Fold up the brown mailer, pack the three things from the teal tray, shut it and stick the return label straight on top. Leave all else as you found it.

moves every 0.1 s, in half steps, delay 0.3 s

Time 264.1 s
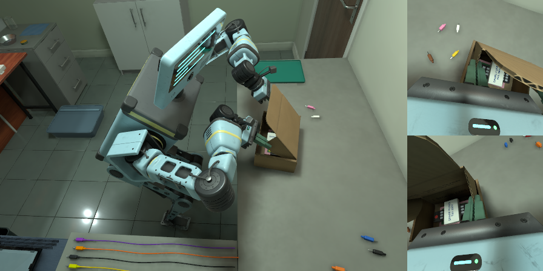C550 R547699400582551474467506406002e495663338 L562696451570569482481494402001e527657538

R498512495497498498500e499496502 L498506503503502495500
R500508496 L498502503
R501506498501502503500
hold
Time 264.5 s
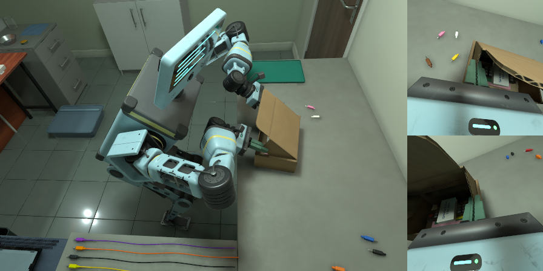C550 R545704399590535474471502404002e496662340 L560700453580556478476497403002e527660540

L498500499
L492496502501500503500
L475482507503500511500e489474507
L462470515506500522500e487478511
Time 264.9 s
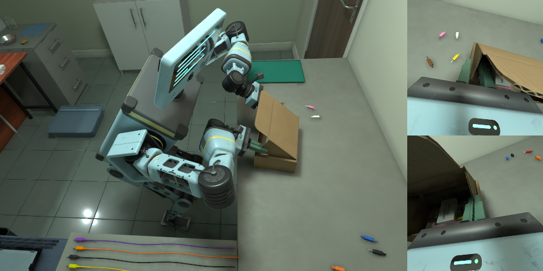C550 R545705399590534474472502404001e496662340 L559700453580556479476498403020e527660540

L474468534508500530500e485500531
L497474551510502535540
L512474553510508531540
L516470546514514524540
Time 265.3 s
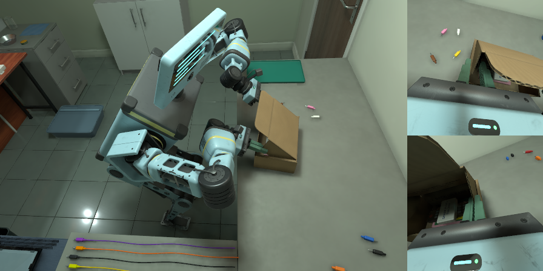C550 R545705399590534474472502404001e496662340 L554696455575563480476498403020e525657542

L516468529516524516537
L515464513517534507500e494502510
L517456503520546502500e503506499
L519450499525556500500
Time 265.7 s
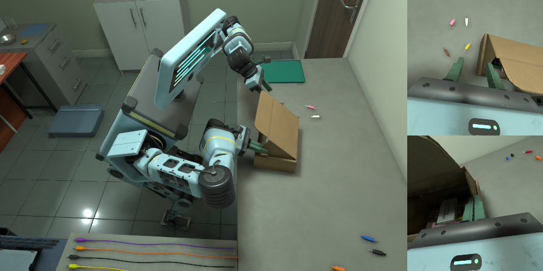C550 R545705399590534474471502404001e496662340 L555690465559579483471501404058e520658551

L522444498528562500500
L521440496528564500500
L518444489527566501500
L513452477529566502500
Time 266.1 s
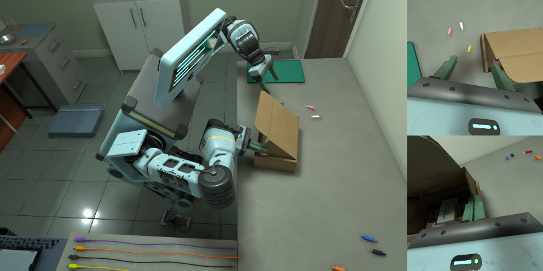C550 R545705399590534474471502404001e496662340 L559681467549584477441513420080e520658552

L504466452530562503500
L496482426533556507500
L485498409531550511500
L480508401528542511500e510464384
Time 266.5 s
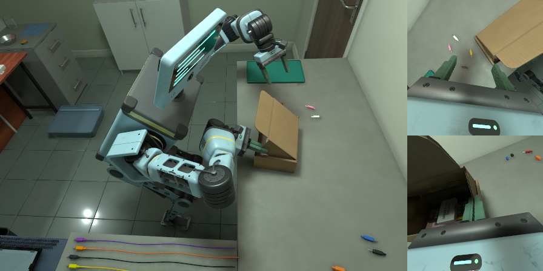C550 R545705399590534474471502404001e496662340 L562669465536590474411524461080e522654544

L479512399529538510500e501466376
L479512403527536509500e496480376
L479526431519528506500
L480536461511516504500
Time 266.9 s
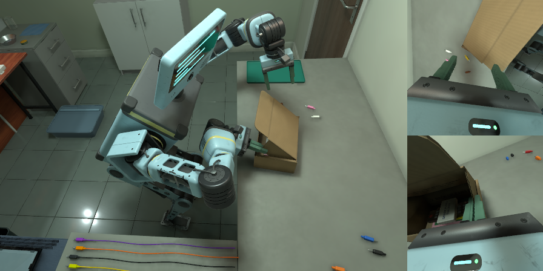C550 R545705399590534474471502404001e496662340 L560667446521597485402521502080e527647521

L479540488503506499500
L477540501498502495500
L478540506496500491500
L484544505496500486500
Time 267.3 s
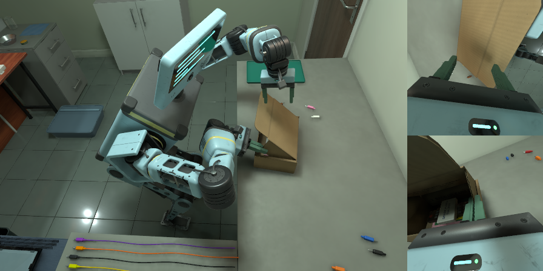C550 R545705399590534474471502404001e496662340 L555672431513599496404514525080e527645502

L495550502495500484500
L502548501496500482500
L502524501497500489500
L497496501498500499500
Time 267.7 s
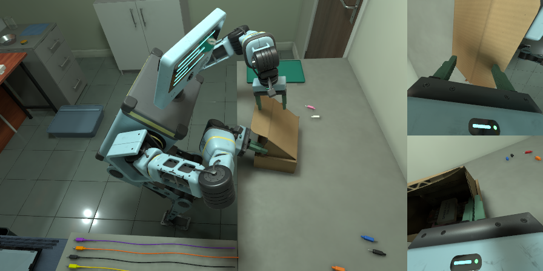C550 R545705399591533474471502404001e496663340 L550680432520598494406521526081e529648507

L497490501
R501502498502500505500
hold
hold
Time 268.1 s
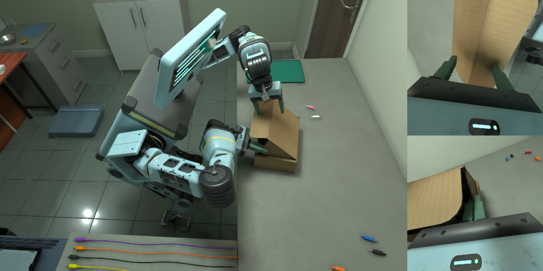C550 R545705399591533473471502404001e496663340 L550685432527596492407528526080e529650511

R500502500502500505519
hold
R497498501e497488505
R492496502502502504500e497480505
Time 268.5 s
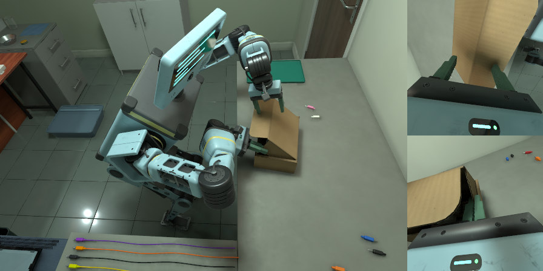C550 R545705399590534474472502404003e496662340 L550684432527596492407528526080e529650510

R477492508505500516500e491478500
R466488508507500529500e485480489
R462484494507500532500e474482476
R466482479509500533500e461484460
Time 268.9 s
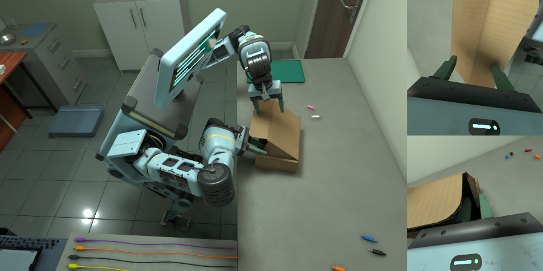C550 R543705399589538474471502404020e496660341 L550684432526596492407527526080e529650510

R476478452510500531500e440494432
R490474432513498530500e420502418
R514478434516494532500
R537480447522490533500
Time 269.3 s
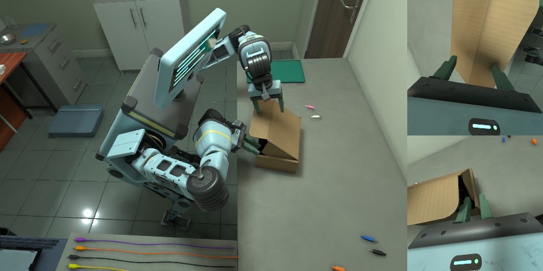C550 R536700397578559477471501404020e490656335 L550684432526596492407527526080e529650510

R557482452530486540500
R568480453534484545540
R577488474535484543540
R580500504533486539540
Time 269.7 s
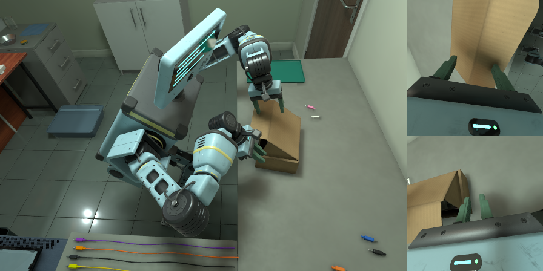C550 R540696383561578491475509404020e475659320 L550684432526596492407527526080e529650510

R582510530529488535540
R578520553525490528540
R575526566523492524527
R573526566519494522500
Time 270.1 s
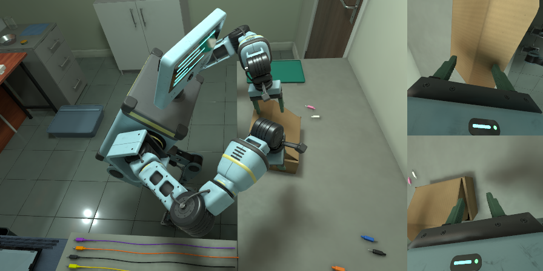C550 R557694380533592519480527406058e479664321 L550684432526596492407527526080e529650510

R569524562519496520500
R559526554516496516500
R551528547514496515500
R542540547512496511500
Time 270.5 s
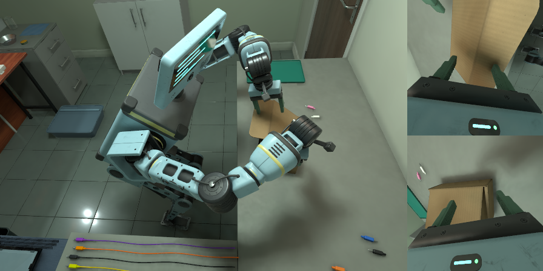C550 R573700393514592536479538410092e496668338 L550684432526596492407527526080e529650510

R532564550508498507500
R519576543502500504500
R512566532
R506542517
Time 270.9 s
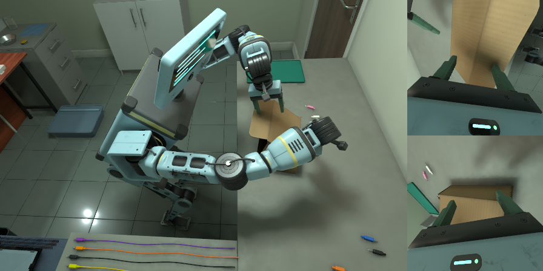C550 R583708404503589546478545414092e507672358 L550684432526596492407527526080e529650510

R503520506
hold
hold
hold
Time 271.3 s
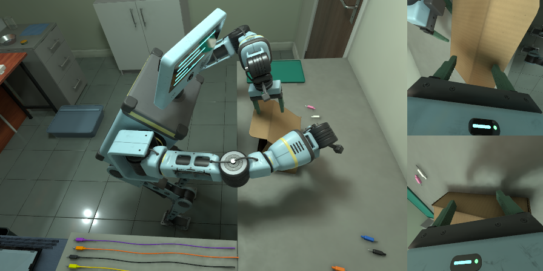C550 R585720411502589546478545414092e510679365 L550684432526596492407527526080e529650510

hold
hold
R500498500
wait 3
R491500495500504500500
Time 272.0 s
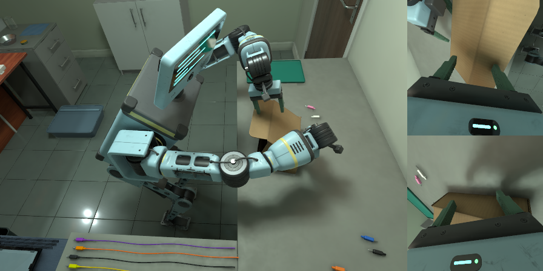C550 R585720411502589546478545414092e510679365 L550684432526596492407527526080e529650510

R483500490500508500500 L501502498501500498500
R486500492 L506514497499502490500
L513526493496506482500
R499502502 L519530495495504481500
L524530495494502483500
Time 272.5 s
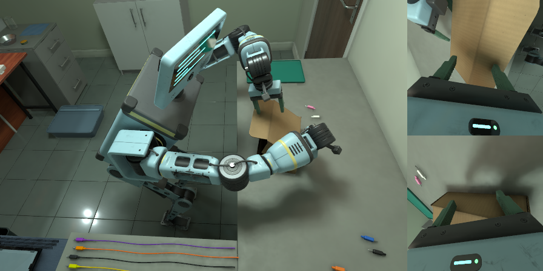C550 R583720410504589546475545414092e509679360 L550684432527596493407528526080e529650510

L525530493494500485500
L527530492495500488500e504510505
L527532492
L524534495499500497500
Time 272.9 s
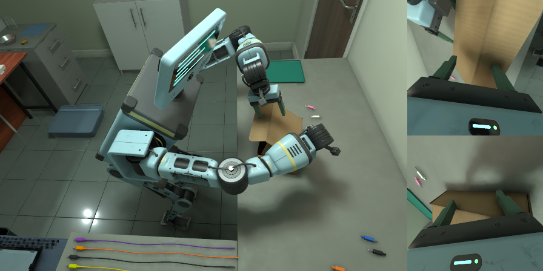C550 R583720409505589546474545415092e508680358 L552690431537592489412539528081e530652513

L516536495502500505500
L511536497505498512500
L507536499505498519500
L502534501507500525500
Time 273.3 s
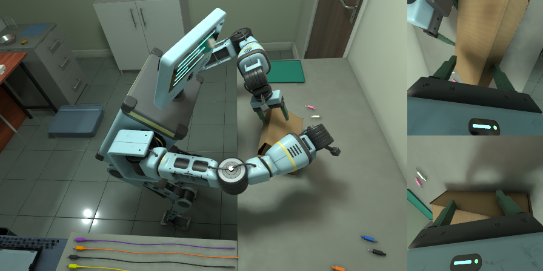C550 R583720409505589546474545415092e508679358 L556696429540591487414542527081e531655513

L499530502509500526500
L496524502507500520500
L497516501505500512500
hold
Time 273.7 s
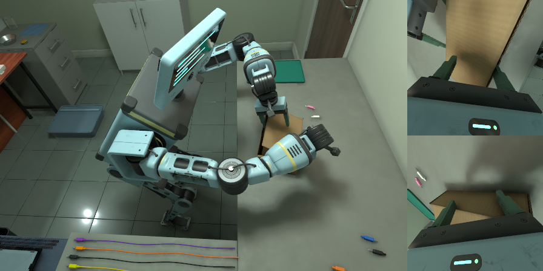C550 R583720409505589546474545415092e508679358 L557703429526596491408528529081e533659510

hold
L504500500
R496498500
R493484480
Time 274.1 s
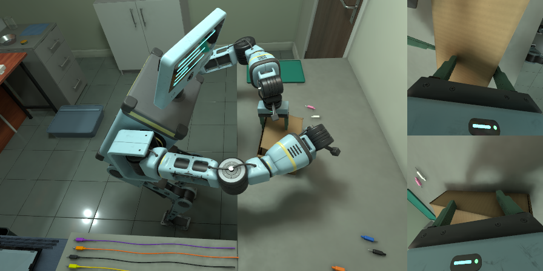C550 R583720409505589546474545415092e508679358 L556706429516599495406516530081e534661507

R489466459 L503502499498500499506
R487456442 L497506501500500504500
R488452436 L492510502503500511510
R484450431 L486516504504500514500
R480446426500498500460e473468459 L483518506504498514509
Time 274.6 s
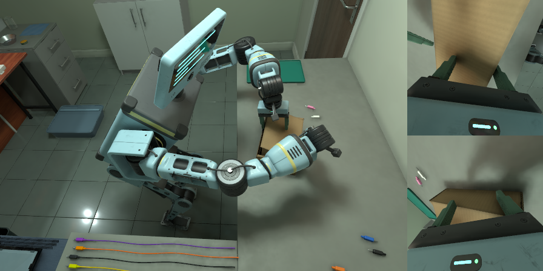C550 R582716405504589546474545415092e507678355 L556706429516599495406517530087e534662507

R472442420498498499460 L483516506505498512500
R466444414496494500460 L484514505505500512504
R459464406488484498472 L486518504505502512500
R460478397480476495500 L492514502503500511500
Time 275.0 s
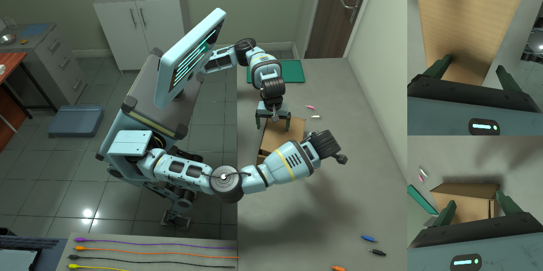C550 R578706390504589546475545415092e503673347 L554708430508600497405509530106e534663507

R456492388473470494500 L495512502502500508500
R453496384472464493500 L497510501502500505500
R454498382472464493500 L500508500
R456498383472464493500
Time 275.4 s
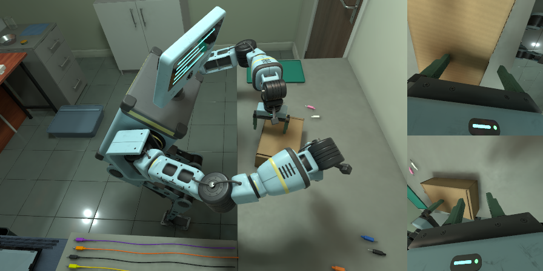C550 R570697369502592538485538409050e496667337 L551711431501600500405501530110e535664506

R456498383470464492500
R454498382470462492500
R454498382470464492500 L499506502502500504500
R454498382470464492500e439494457
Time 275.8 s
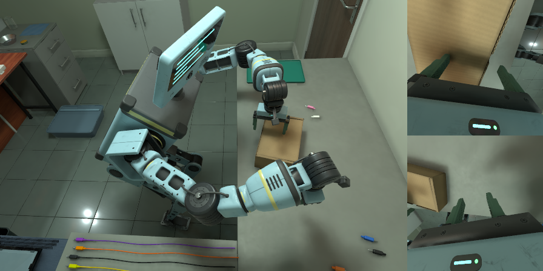C550 R559696344499598518512518402050e487665328 L551711431500600500405500530110e535665506

R454498382470464492500
R454496382470464492500
R456496383470462492500 L500508500
R456498383472462493500
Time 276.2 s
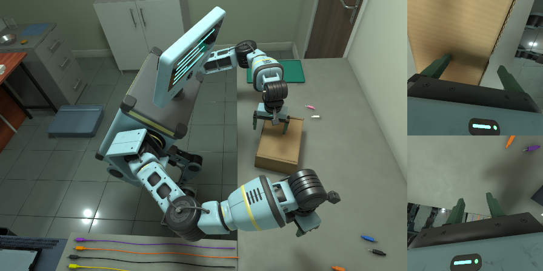C550 R549695318503600496539495408050e474664317 L551711431500600500405499530110e535665506

R454498382470464492500
R454498382470464492500
R456498383470464492500
R456498383470464492500
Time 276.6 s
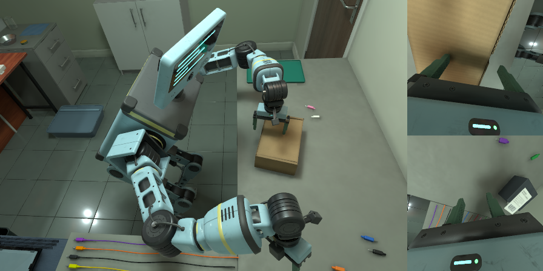C550 R539694293513596476562474426050e459667309 L551711431500600500405500530110e535666506

R457498384472464493500
R460498392474466492500
R468498415479474493500
R478498442484482496500
